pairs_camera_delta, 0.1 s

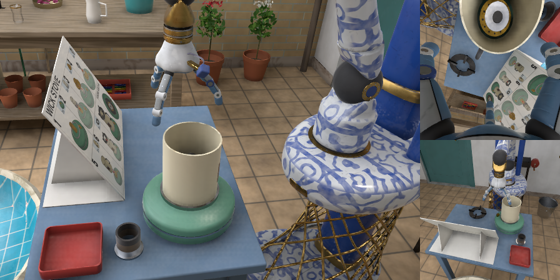R -75 -83 887, -7 82 57, -99 2 -15, 142, tips 0 -95 139, 82 47 139, -82 47 139. Base. Camera 1424, 7 -81 -58

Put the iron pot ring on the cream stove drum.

position x=-12 y=-8 z=+49 rotation rx=+0.2 ry=+0.0 rz=+0.2 thumb thumb_x=+0 thumb_y=+1 thumb_z=+0 index index_x=+1 index_y=+0 index_z=+0 middle middle_x=+0 middle_y=+0 middle_z=+0 | base forward=+0 left=+0 turn_left=+0.0
